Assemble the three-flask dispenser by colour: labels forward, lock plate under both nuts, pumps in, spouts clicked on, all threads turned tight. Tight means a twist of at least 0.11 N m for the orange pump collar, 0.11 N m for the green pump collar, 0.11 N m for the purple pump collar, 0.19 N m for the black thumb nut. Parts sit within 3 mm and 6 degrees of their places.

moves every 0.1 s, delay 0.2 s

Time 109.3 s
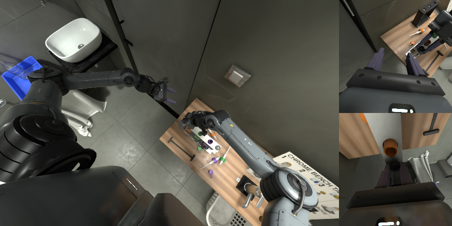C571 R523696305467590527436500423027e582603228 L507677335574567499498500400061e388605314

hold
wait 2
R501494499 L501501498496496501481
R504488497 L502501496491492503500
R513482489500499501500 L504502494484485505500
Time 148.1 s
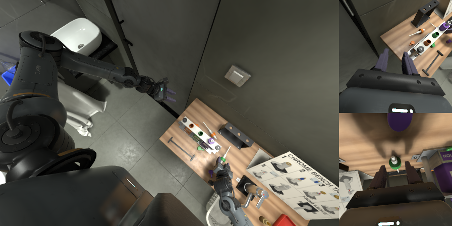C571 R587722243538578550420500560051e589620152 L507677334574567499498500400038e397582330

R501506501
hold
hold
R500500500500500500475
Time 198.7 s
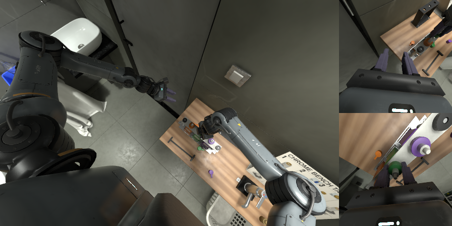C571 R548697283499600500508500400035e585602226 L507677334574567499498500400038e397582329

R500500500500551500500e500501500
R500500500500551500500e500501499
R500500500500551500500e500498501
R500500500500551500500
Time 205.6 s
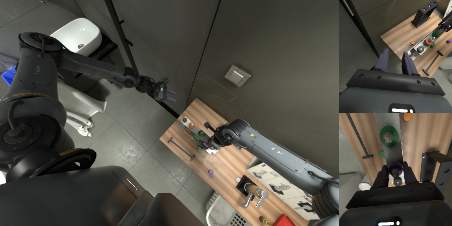C571 R562696271500600500564500577035e594579225 L507677334574567499498500400038e397583329

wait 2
R500500500500522500500
R500500500500545500500
R500500500500552500500
R500500500500552500500
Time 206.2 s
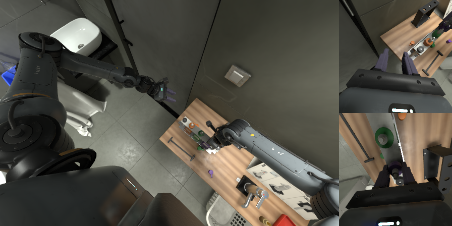C571 R562696271500600500580500560035e595580224 L507677334574567499498500400038e397583329

R500501500500553500500
R500501500500553500500
R500500501500553500500e501512492
R500500501500552500500
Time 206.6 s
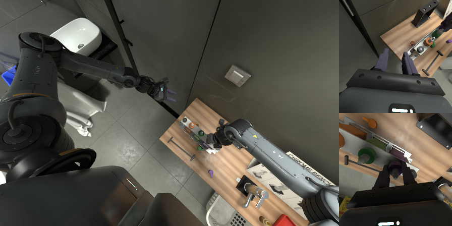C571 R562696271500600500599500484035e596587219 L507677334574567499498500400038e397583329

R500500500500553500500
R500501500500553500500
R500501500500553500500
R500500500500553500500
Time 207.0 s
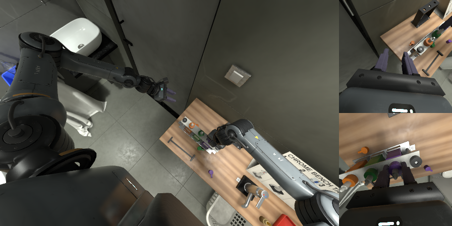C571 R562696271499600500558500418035e596593216 L507677334574567499498500400038e397583329

R500500500500552500500e498510495
R499501501500553500500
R499501501500553500500e498508497
R500500500500552500500e500502499
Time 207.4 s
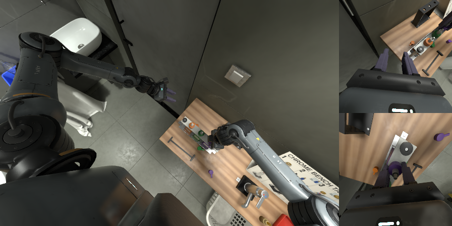C571 R562696271499600500482500402035e596599212 L507677334574567499498500400038e397583329

R500500500500553500500e500501499
R500500500500553500500e500500500
R500501500500552500500e500500500
R500500500500553500500e500499501
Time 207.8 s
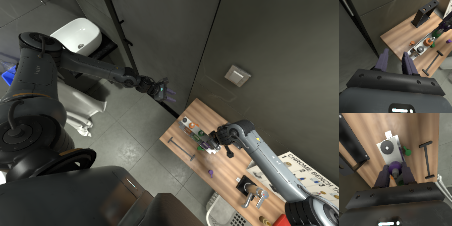C571 R562696271500600500416500445035e595601212 L507677334574567499498500400038e397583329

R500500500500553500500
R500500501500552500500e500501500
R500501501500553500500e500500500
R500500501500551500500
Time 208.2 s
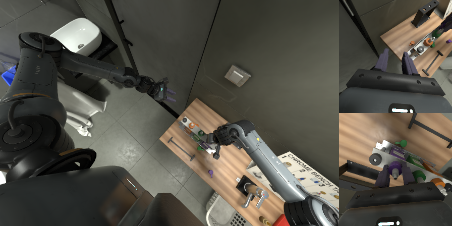C571 R562697271500600500402500521035e595602211 L507677334574567499498500400038e397583329

R499500500500539500500
R500500500501526500500
R500500500501519500500
R500500501500518500500e496511495
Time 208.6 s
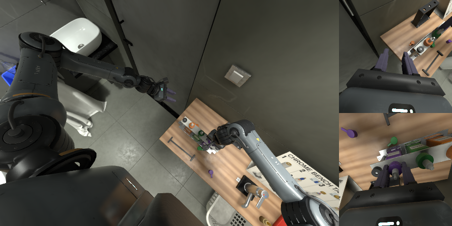C571 R562697271500600500436500577035e594604211 L507677334574567499498500400038e397583329

R499500502500518500500e489525490
R500502501501515501510e484534485
R501502500501508501509
hold
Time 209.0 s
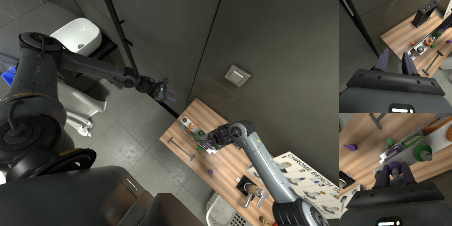C571 R562697271500600500459500591035e592610208 L507677334574567499498500400038e397583329

hold
hold
hold
R499499500500491499500
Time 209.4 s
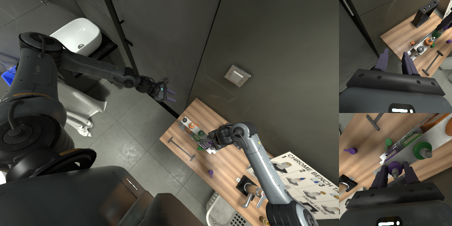C571 R562697271499600500463499593044e589615205 L507677334574567499498500400038e397583329

R498498500500471499500e511479510
R499499500500455500500e517463517
R502499500500449500500e514463516
R501500499500447500500
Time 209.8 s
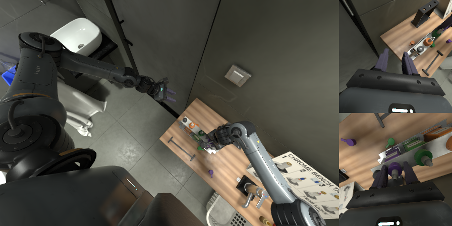C571 R562697271500600500438500579044e591611207 L507677334574567499498500400038e397583329

R500500499500447500500e504484508
R500500500500448500500
R500499501500448500500
R499500500500447500500e501487508
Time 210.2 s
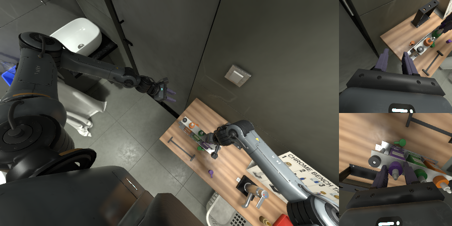C571 R562697271500600500401500511044e595599212 L507677334574567499498500400038e397583329

R500500500500447500500
R501499500500448500500
R500500500500448500500
R499500500500447500500
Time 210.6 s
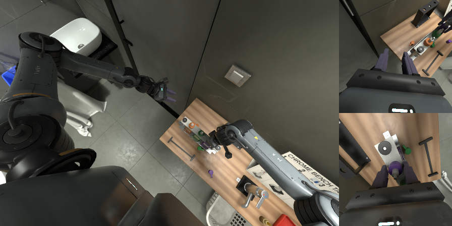C571 R562697271500600500423500436044e596594215 L507677334574567499498500400038e397583329

R500500500500447500500
R500500500500447500500
R500500500500448500500
R500500500500448500500
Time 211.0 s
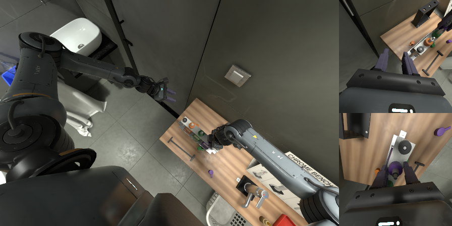C571 R562697271500600500492500400044e596589219 L507677334574567499498500400038e397583329

R500500500500447500500e497482511
R500499500500447500500
R500499500500448500500e498489506
R500500499500448500500e499494503
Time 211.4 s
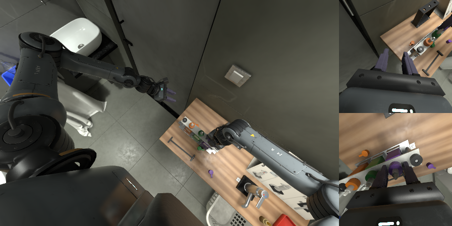C571 R562697271500600500566500425044e595583223 L507677334574567499498500400038e397583329

R500501499500447500500e501498499
R500500501500448500500e502503496
R500500501500448500500e501501498
R500500500500447500500e499497502
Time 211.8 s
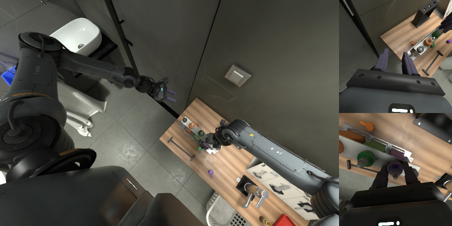C571 R562697271500600500600500495044e594579225 L507677334574567499498500400038e397583329

R500500500500447500500e500499500
R500500500500447500500e501502498
R500500500500448500500e500500500
R500500500500448500500e501499499
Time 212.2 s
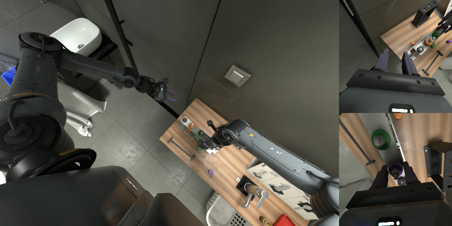C571 R562697271500600500573500568044e594580225 L507677334574567499498500400038e397583329

R500500500500447500500
R500500500500447500500
R500499501500447500500
R501500500500456500500
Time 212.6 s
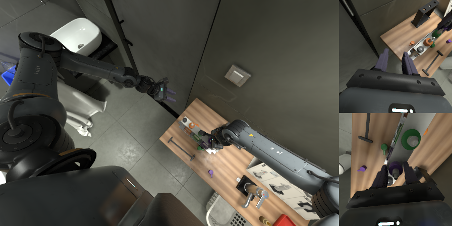C571 R562697271500600500503500600044e594578225 L507677334574567499498500400038e397583329

R500500499500477500500
R500500499499493500500
hold
R500500501500500500486
